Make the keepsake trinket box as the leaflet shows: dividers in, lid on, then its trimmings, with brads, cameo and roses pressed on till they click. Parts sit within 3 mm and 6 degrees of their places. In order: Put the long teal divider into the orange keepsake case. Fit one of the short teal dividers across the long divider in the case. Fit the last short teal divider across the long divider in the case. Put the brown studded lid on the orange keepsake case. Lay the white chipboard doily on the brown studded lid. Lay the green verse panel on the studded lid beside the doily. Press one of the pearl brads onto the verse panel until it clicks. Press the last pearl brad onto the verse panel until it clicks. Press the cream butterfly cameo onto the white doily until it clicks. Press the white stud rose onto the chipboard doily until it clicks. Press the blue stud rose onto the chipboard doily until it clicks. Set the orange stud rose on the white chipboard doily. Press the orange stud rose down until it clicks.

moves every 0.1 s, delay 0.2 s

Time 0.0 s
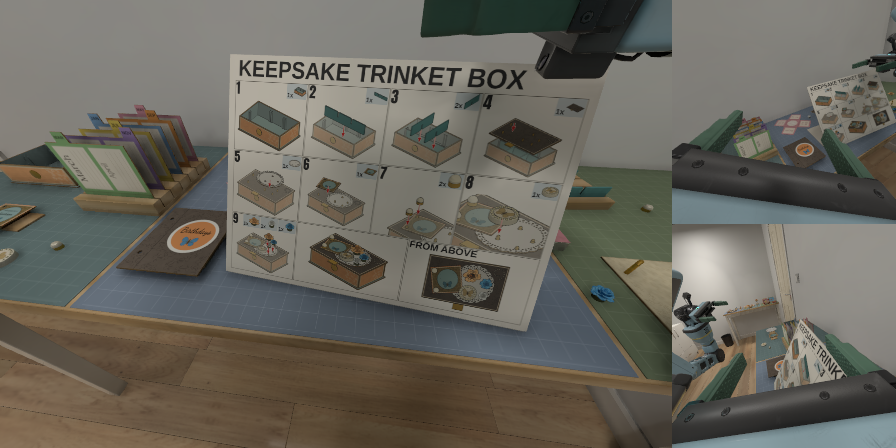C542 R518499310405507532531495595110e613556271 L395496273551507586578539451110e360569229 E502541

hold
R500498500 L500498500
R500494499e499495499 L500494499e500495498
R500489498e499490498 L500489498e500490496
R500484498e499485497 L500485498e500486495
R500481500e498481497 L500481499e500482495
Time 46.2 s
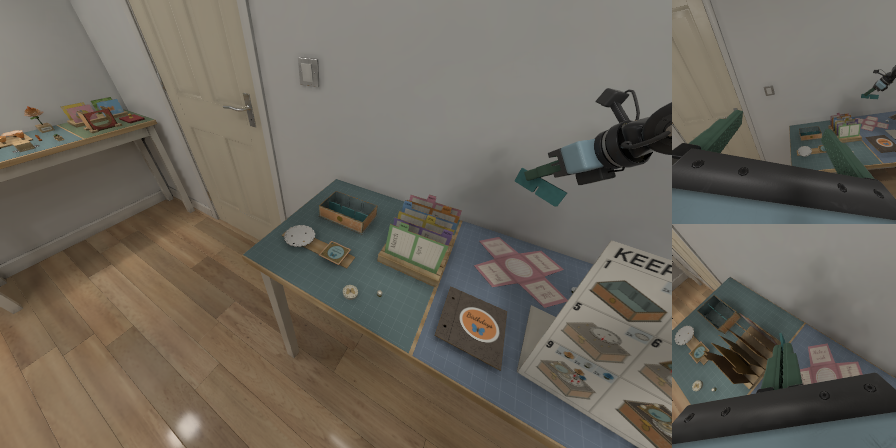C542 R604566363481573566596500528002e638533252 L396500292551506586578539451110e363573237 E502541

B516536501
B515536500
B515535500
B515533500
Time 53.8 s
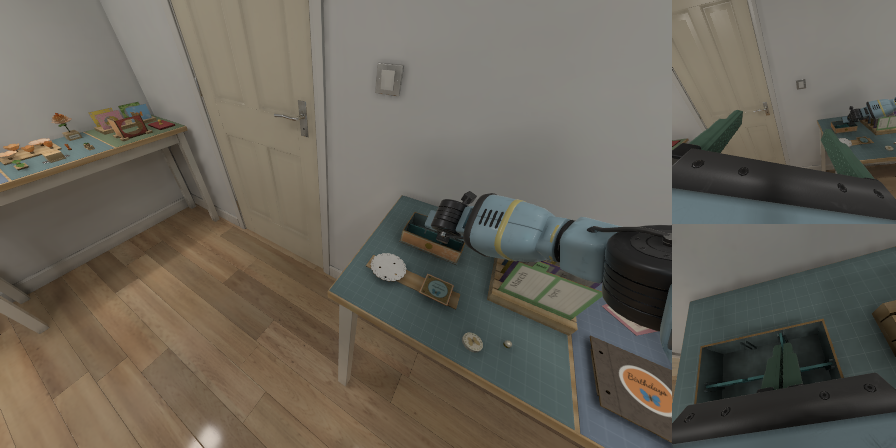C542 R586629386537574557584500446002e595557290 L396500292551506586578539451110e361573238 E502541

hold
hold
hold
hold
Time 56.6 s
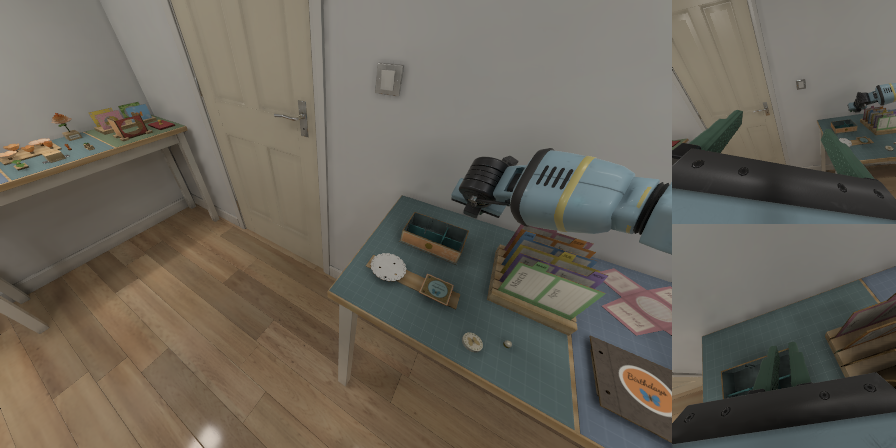C542 R597599378545573551575501434015e609540284 L396500292551506586578539451110e361573238 E502541

R530465478499511500500
R531469476499511501503
R533477473499510502500
R535483470498510502500
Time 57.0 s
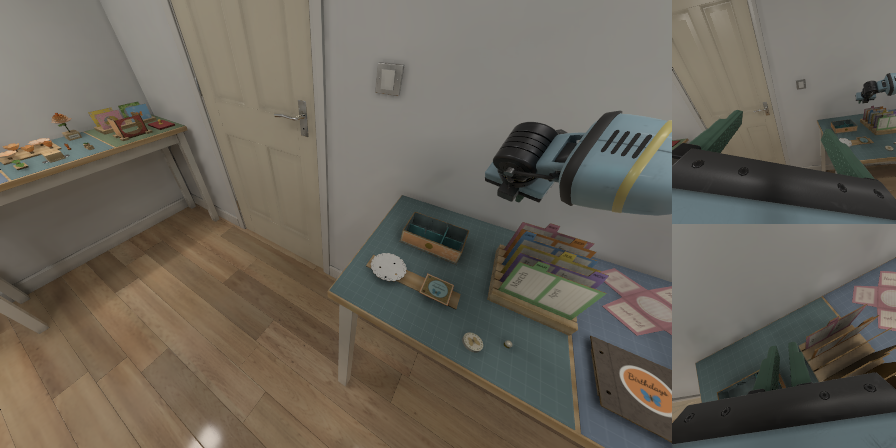C542 R610582368553573543563500422015e616531277 L396500292551506586578539451110e361573238 E502541

R537491467498511502500
R538495466499513502500
R539500464499514501500e518500476
R539502464499515500503
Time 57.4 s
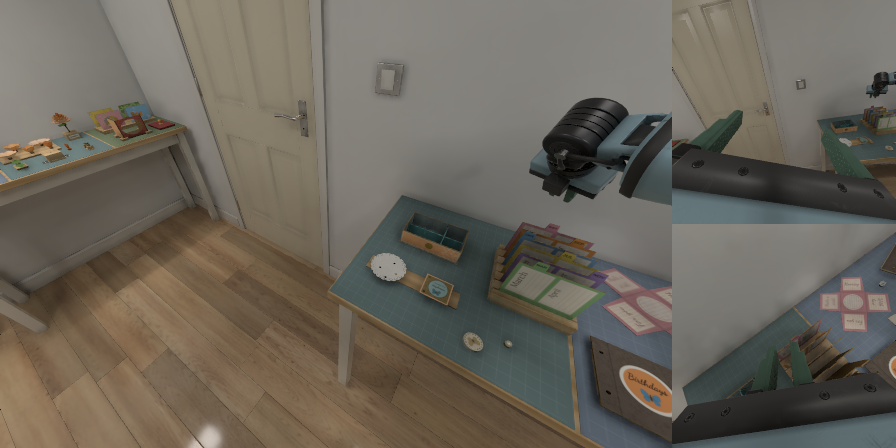C542 R625574356557576533550500413018e625529267 L396500292551506586578539451110e361573238 E502541

R539503463500516500500
R539504463500517499500
R539505463500517499500
R539504464500517499500
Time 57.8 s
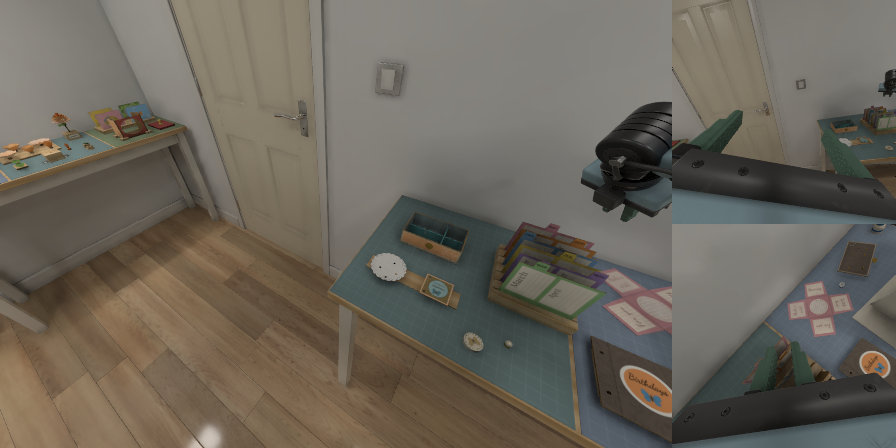C542 R642575340562576519530500404021e634530256 L396500292551506586578539451110e361572238 E502541

R537503464500516499500
R534504466500515500500
R529503472500513500500
R522502479499510499500e503501490
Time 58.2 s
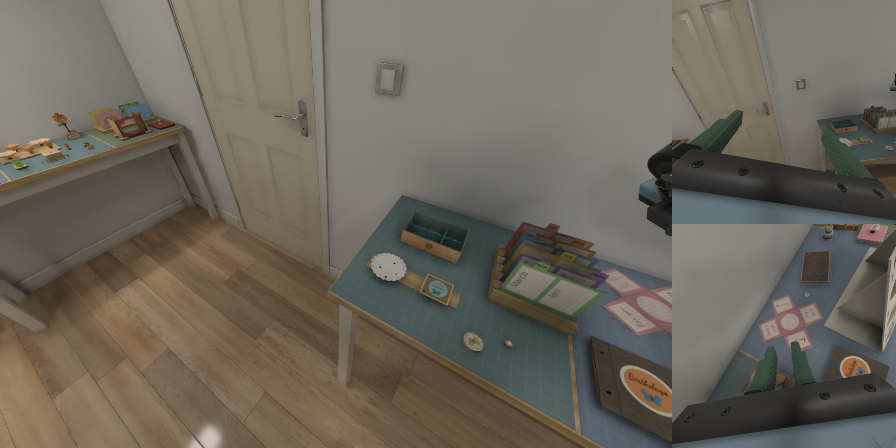C542 R659576324565576503505500400021e639534247 L396500292551506586578539451110e361572238 E502541

R511502489500505499500
R503500497500502500500
hold
hold
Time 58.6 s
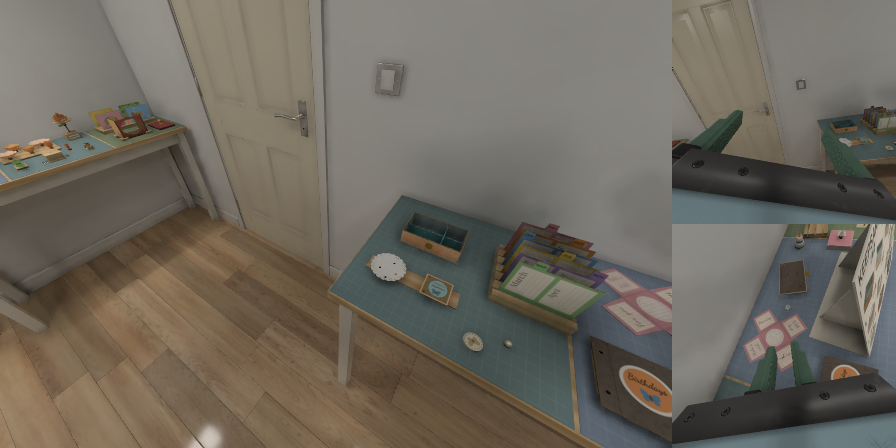C542 R669578315565575494490500400021e641535242 L396500292551506586578539451110e361573238 E502541

hold
B500498500
B500496499
B501494498
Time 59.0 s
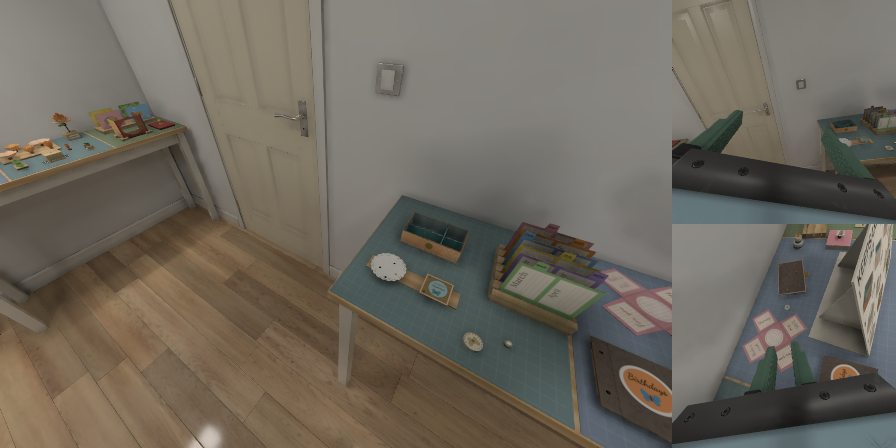C542 R669578315565575493490500401021e641535242 L396500292551506586578539451110e361573238 E502541

B501491497
B501488497
B501486496
B501484495
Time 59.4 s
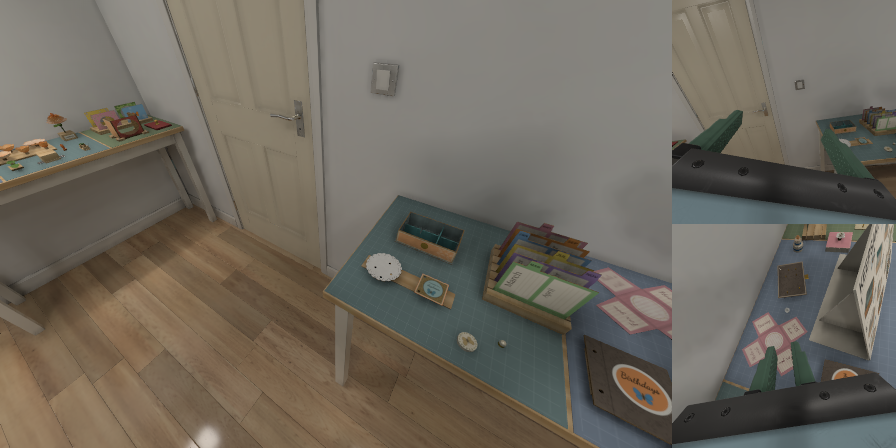C542 R669578315565575493490500401021e641535242 L396500292551506586578539451110e360573238 E502541

B502481495
B502479494
R501501500 B502477494
B502475493
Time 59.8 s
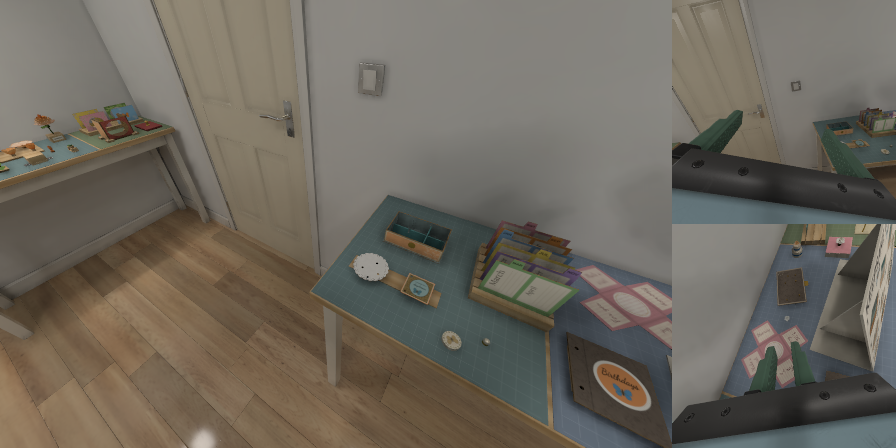C542 R669578315565575493490500401021e640535242 L396500292551506586578539451110e360573238 E502541

B503473492
B503471492
B503469492
B502468491
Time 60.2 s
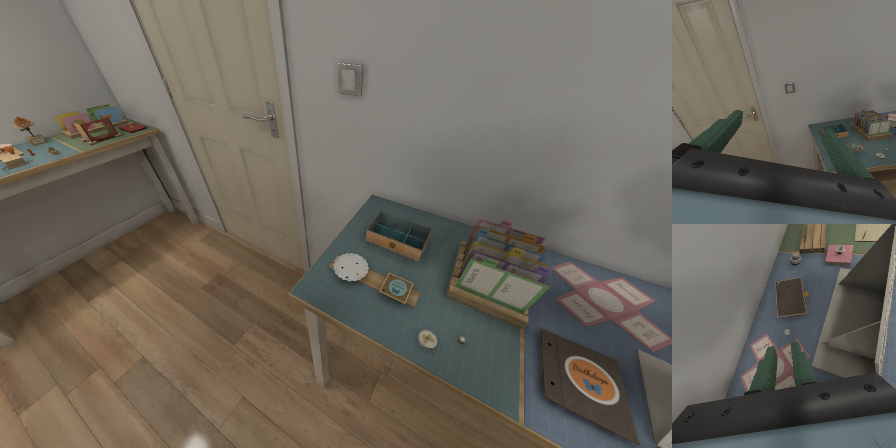C542 R669578315565575493490500401021e640535242 L396500292551506586578539451110e359573238 E502541

B502466490
B503465490
B503464490
B503463490
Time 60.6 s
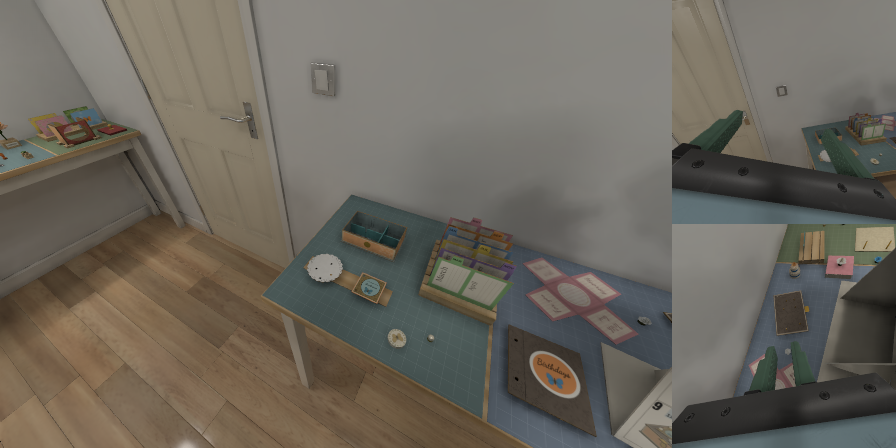C542 R669578315565575493490500401021e639535242 L396500292551506586578539451110e359573238 E502541

B503462489
B504461489
B504460489
B503460489
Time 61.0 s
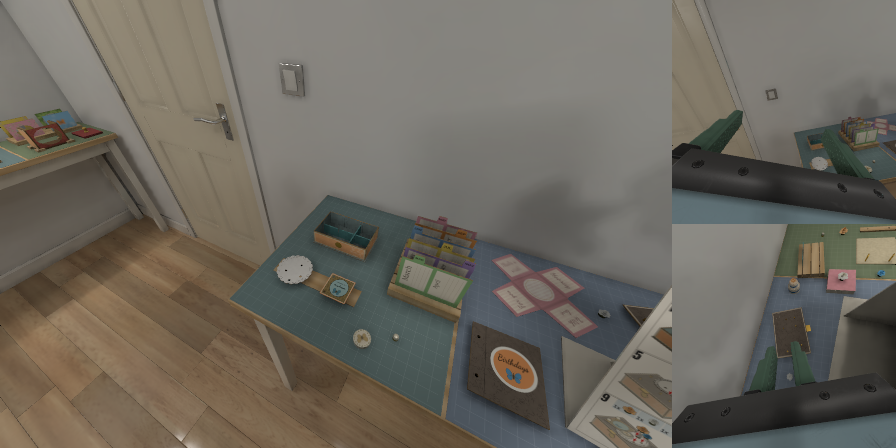C542 R669578315565575493490500401021e639535242 L396500292551506586578539451110e359573237 E502541

B503460489
B503460489
B503460489
B504461489
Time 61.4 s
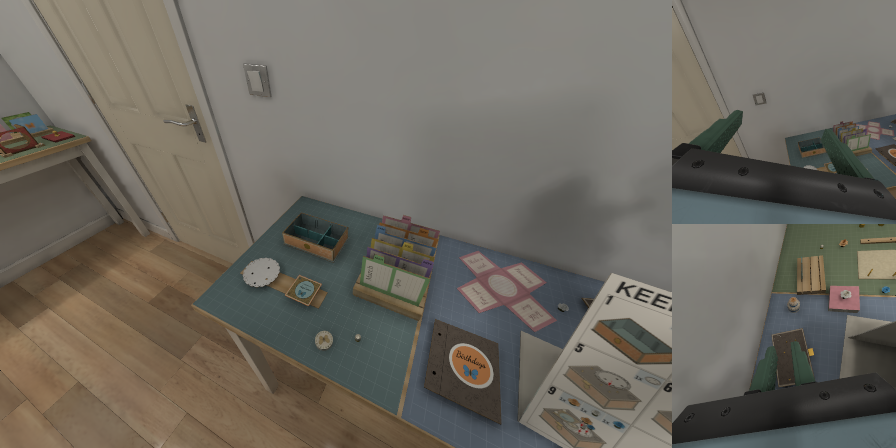C542 R669578315565575493490500401021e639535242 L396500292551506586578539451110e358573238 E502541

B504461489
B503461489
B503462489
B503463489
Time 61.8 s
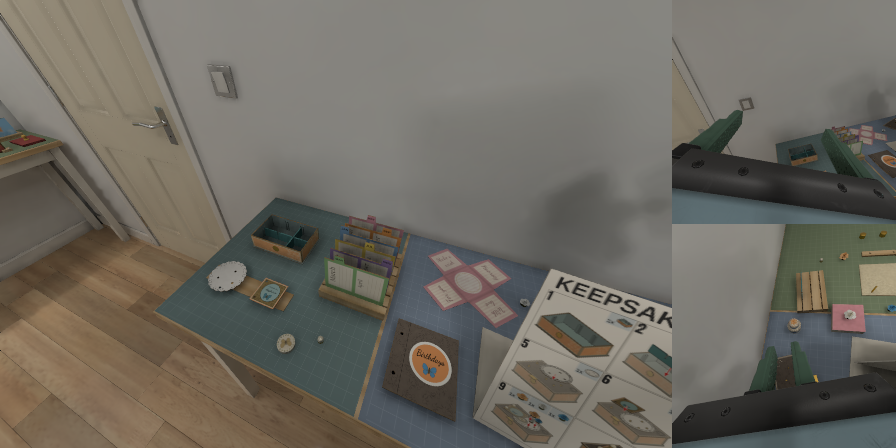C542 R669578315565575493490500401021e639535242 L396500292551506586578539451110e359573237 E502541

B503464490
B503465491
B503467491
B503469491
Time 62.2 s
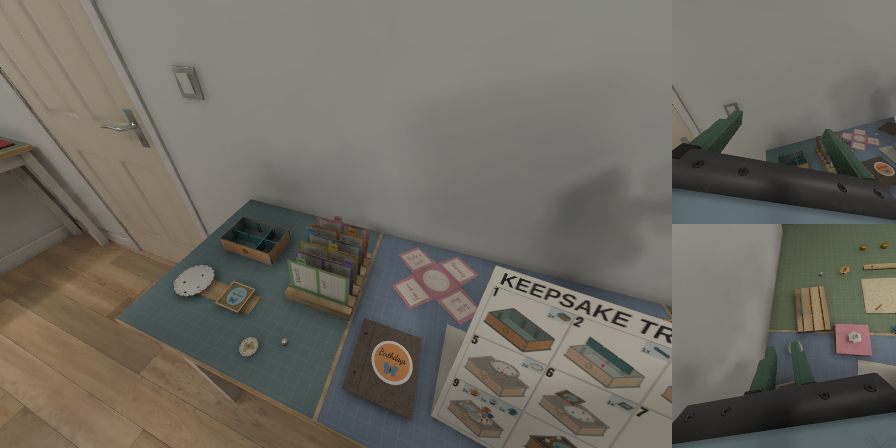C542 R669578315565576493490500401021e639535242 L396500292551506586578539451110e359573238 E502541

B502470491
B502471492
B502473493
B502476493
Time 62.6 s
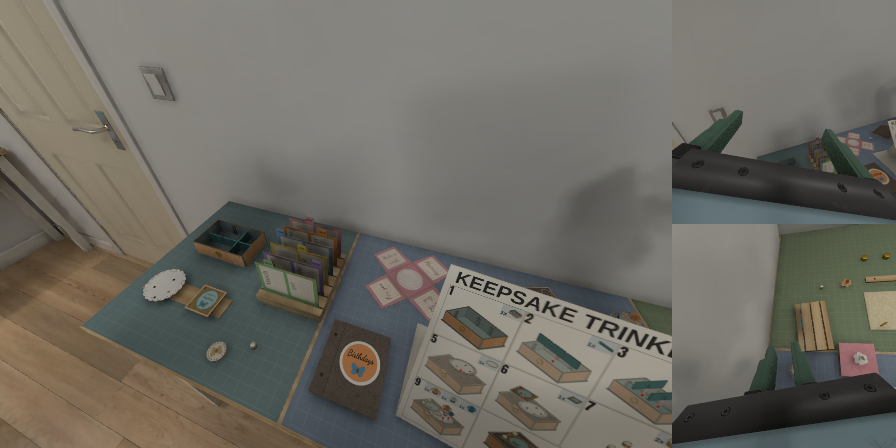C542 R669578315565575493490500401021e640535242 L396500292551506586578539451110e359573238 E502541

B502478493
B502480494
B502482495
B502484496
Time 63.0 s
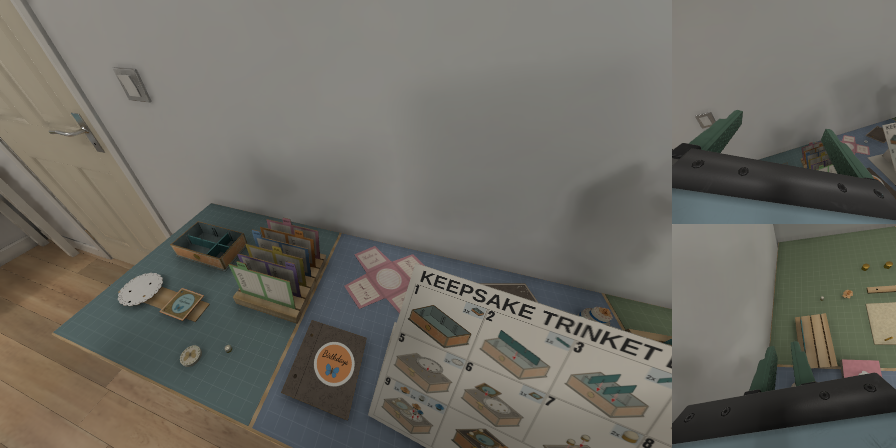C542 R669578315565575493490500401021e640535242 L396500292551506586578539451110e360573238 E502541

B501487497
B501490497
B501492497
B500494498
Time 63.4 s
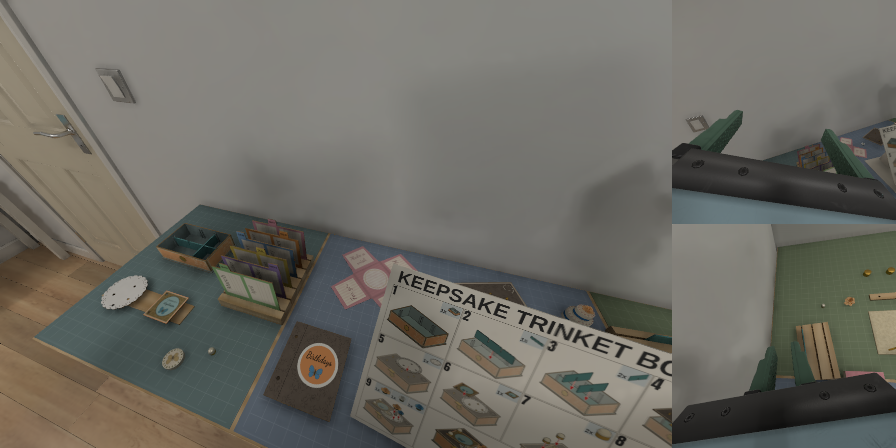C542 R669578315565576493490500401021e640535242 L396500292551506586578539451110e360573238 E502541

hold
hold
hold
hold
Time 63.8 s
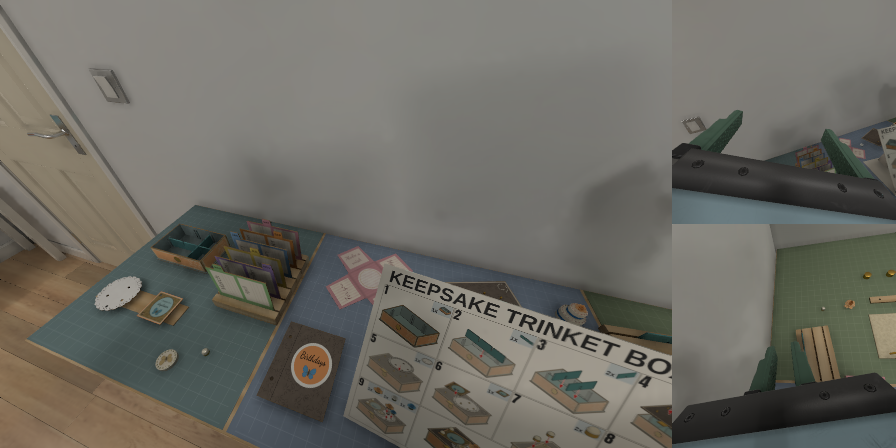C542 R669578315565576493490500401021e641535242 L396500292551506586578539451110e360573238 E502541

hold
hold
hold
hold
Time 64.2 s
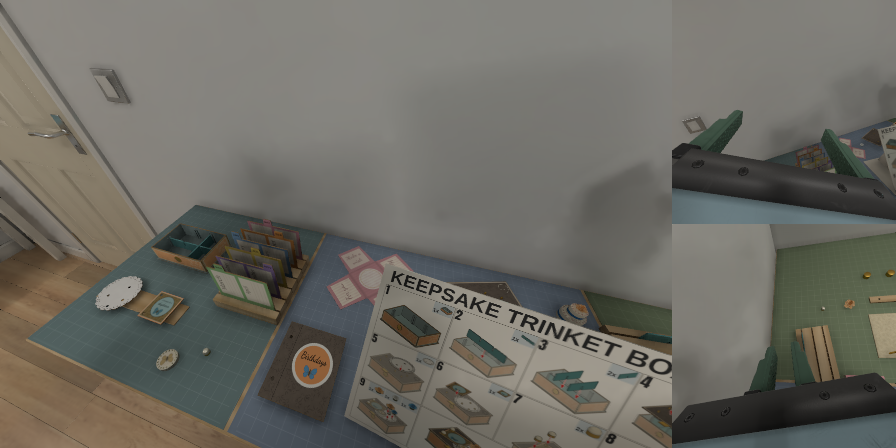C542 R669578315565575493490500401021e641535242 L396500292551506586578539451110e361573238 E502541

E499500
E484505
E456514
E422524
E397532
E389535
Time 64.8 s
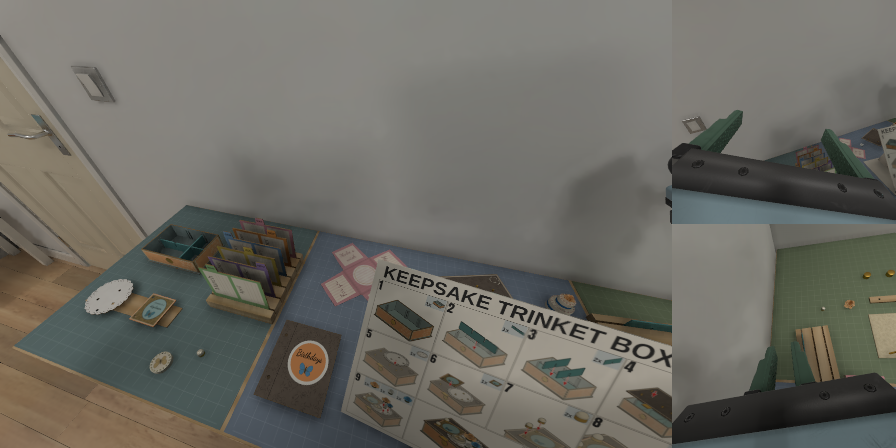C543 R663577325566575497496500400021e640535251 L392500286546506589581539456110e360572230 E499542

E400531
E430522
hold
hold
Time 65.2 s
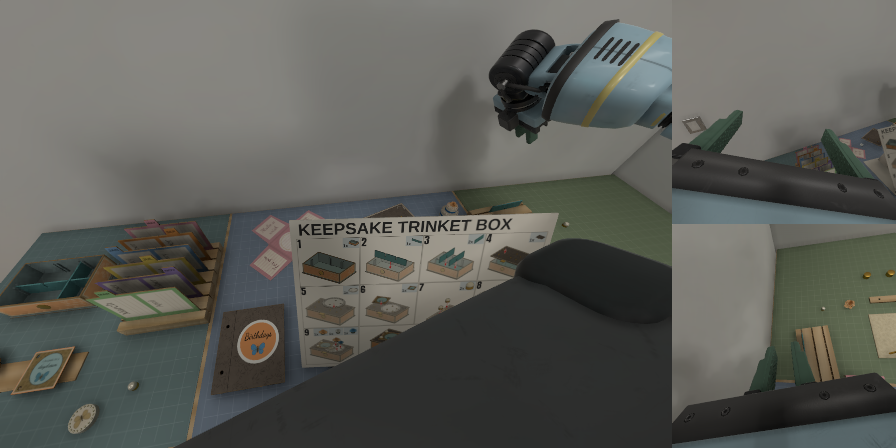C551 R605574387560575526539500408021e617532310 L377496235503506600592539495110e373569171 E473550

hold
hold
hold
hold
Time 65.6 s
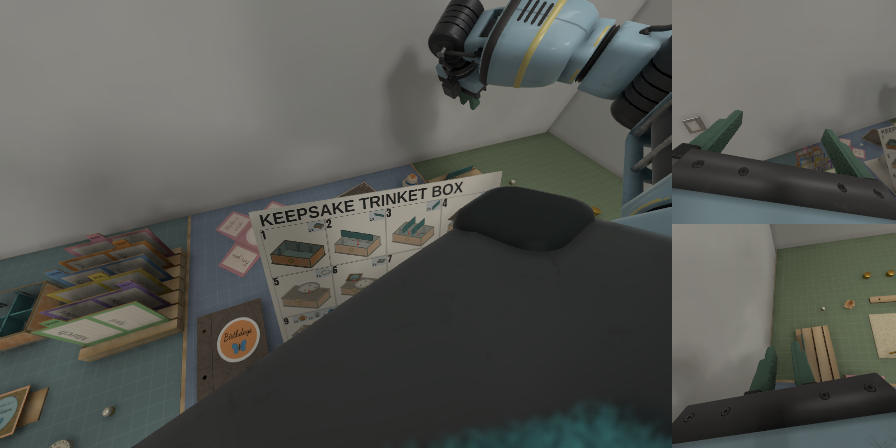C553 R583573400557575533551500414021e605531325 L378496219490506599592539507110e382568155 E466553

R501500500
R509498501501500499500
R518498502501500498500
R522505501501501498500
R521515500501502498500
R515528498501502498500
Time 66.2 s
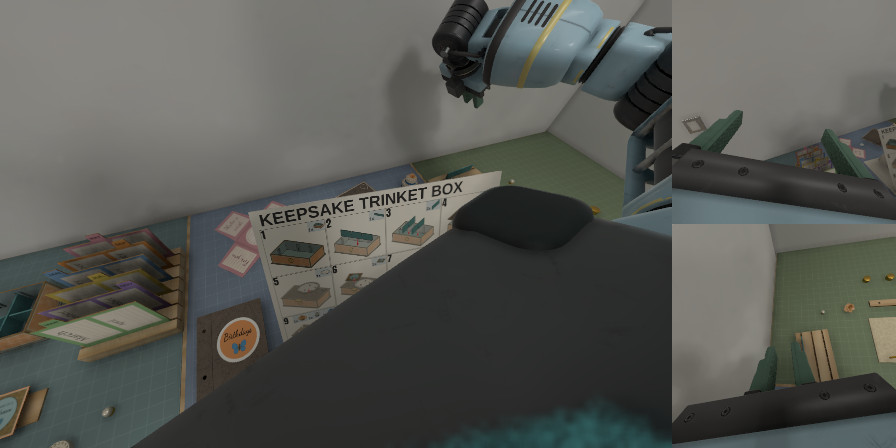C553 R587573401558574534551500414021e607532324 L378496219490506599592539507110e382568155 E466553

R510538497501503499500
R506545495
R505547494500502500500
R505547494
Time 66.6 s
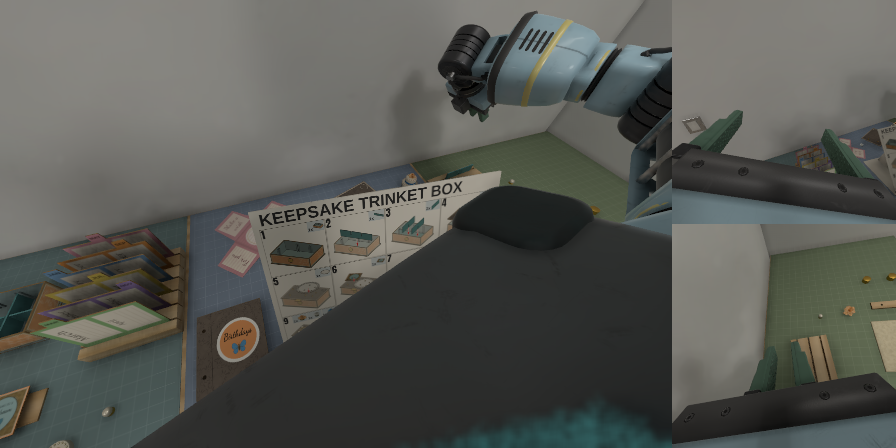C553 R594584400560573533548500412021e609536323 L378496219490506599592539507110e382568155 E466553

R504544495500502501500e495505504
R503537495
R502528496
R502517497
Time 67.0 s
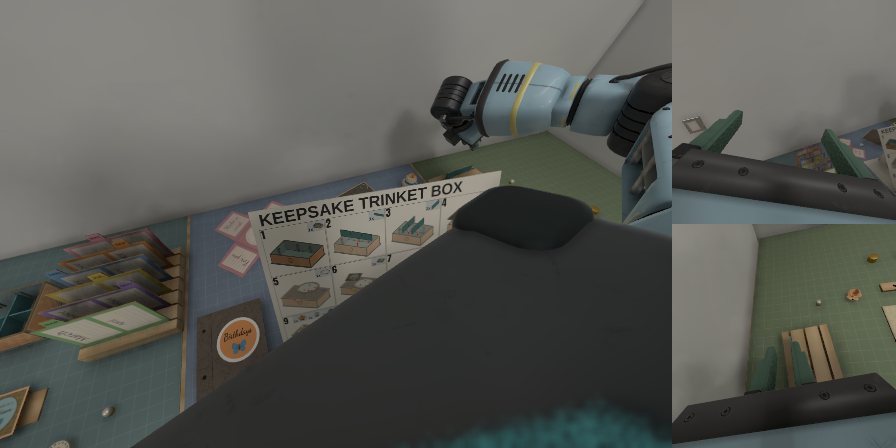C553 R596605398561573531545500411021e608540324 L378496219490506599592539507110e382568155 E466553

hold
hold
hold
hold
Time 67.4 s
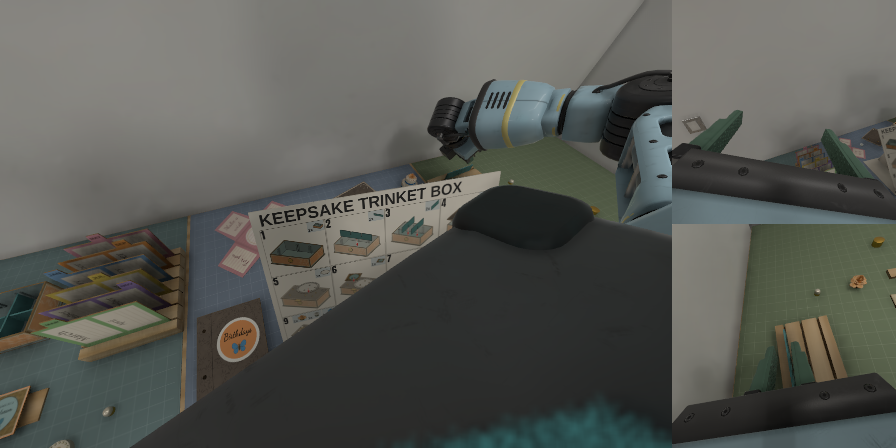C553 R597613396561573531545500411021e607541324 L377496220490506599592539507110e382569155 E466553

R504506502499501500500
R508513504
R511518505
R511519505500501501500e497508502
R509518504e497509502
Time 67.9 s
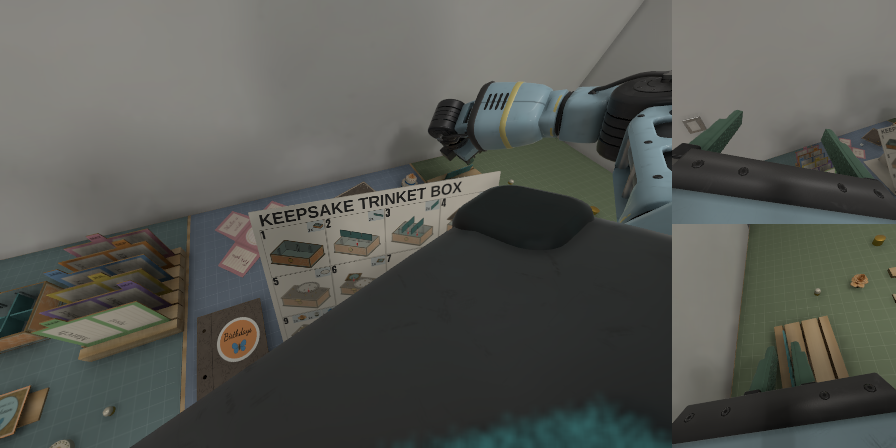C553 R599615397561573530544499410021e606542325 L377496220490506599592539507110e382569155 E466553

R506515503
R503510502500500500500
R502507501
R501504500
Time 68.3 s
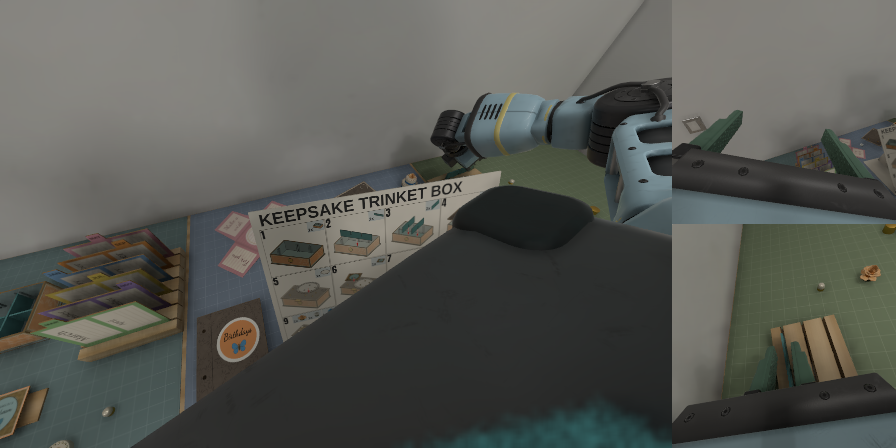C553 R602623399561574529543500410021e605545326 L378496219490506599592539507110e382568155 E466553

hold
hold
R500500500500500500479
hold
hold
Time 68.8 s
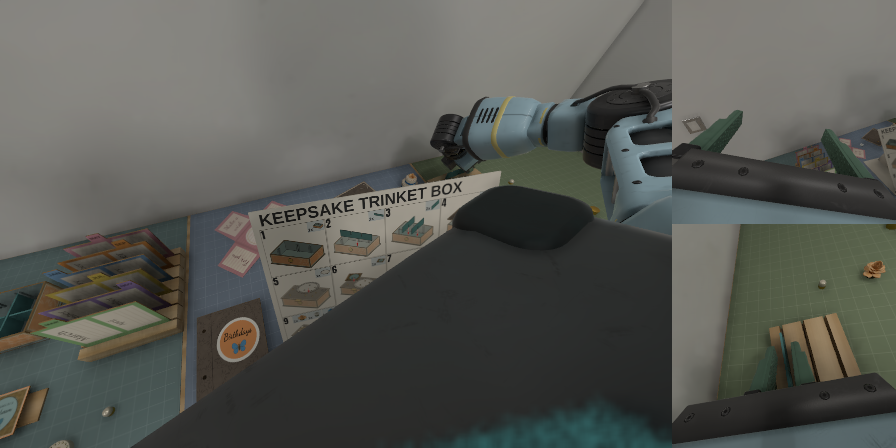C553 R603625399561574529543499410021e604546326 L378496219490506599592539507110e382568155 E466553

hold
R500499500
R500495500
R500490500
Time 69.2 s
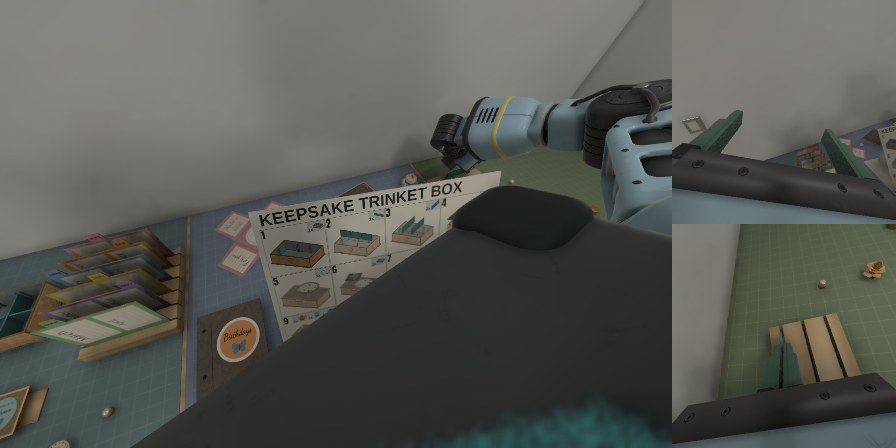C553 R603625399561574529543499410002e604546326 L378496219490506599592539507110e382568155 E466553

R500486500
R500483500
R500482500
R500485500
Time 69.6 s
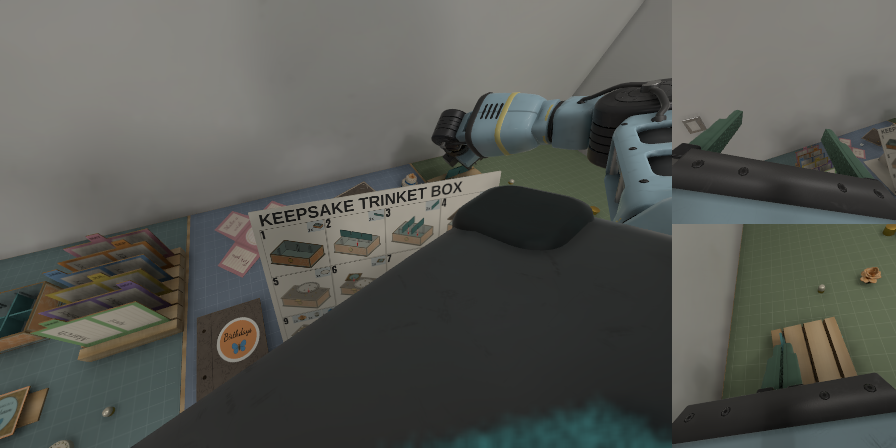C553 R603621399561574529543499410002e606545325 L378496219490506599592539507110e382568155 E466553

R500491500
hold
hold
hold
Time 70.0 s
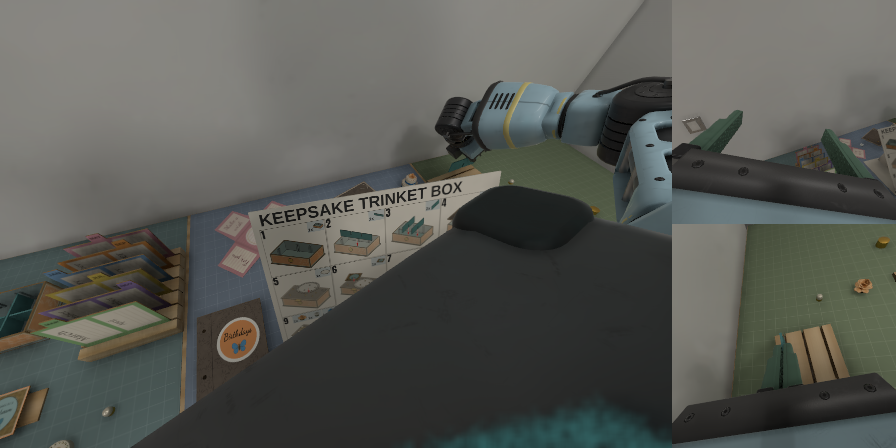C553 R603615399561574529543499410002e608543324 L378496219490506599592539507110e382568155 E466553

R493489499500498500500
R484478497500495500500
R477468496500493500500
R474463495499492500500
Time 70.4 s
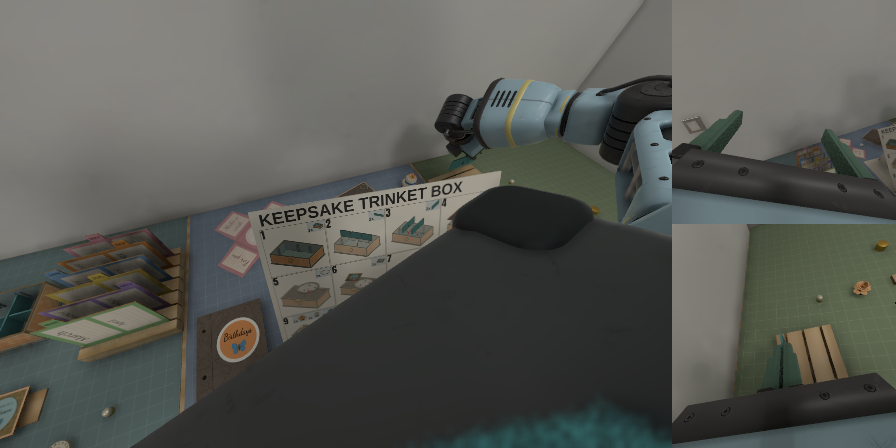C553 R601611399560574530545499411002e608543324 L378496219490506599592539507110e382568155 E466553

R471459495499491501500
R470457495500490501500
R470457495500490500500e501489500
R470457495500491500500e497487502
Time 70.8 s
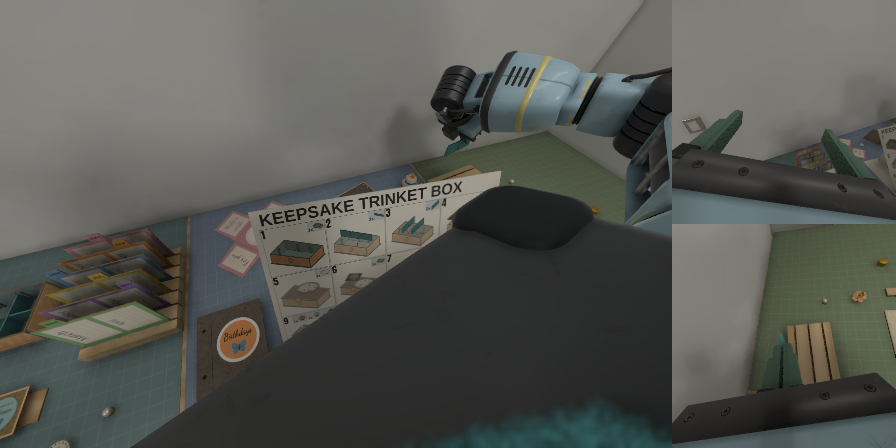C553 R589595397555574537557499418002e611540322 L378496219490506599592539507110e382568155 E466553

R469457495499491500500
R469458494499490501500
R466462494500490501500
R463467492500491501500
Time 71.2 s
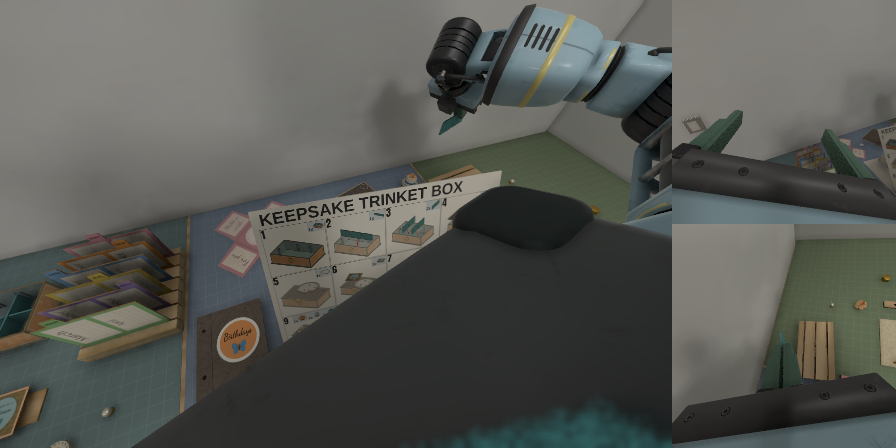C553 R576576394549575545568499427002e610535322 L378495219490506599592539507110e382568155 E466553

R459477489499490500500
R456485485499488500500
R454492480500487501500e487488506
R454497475500485501500
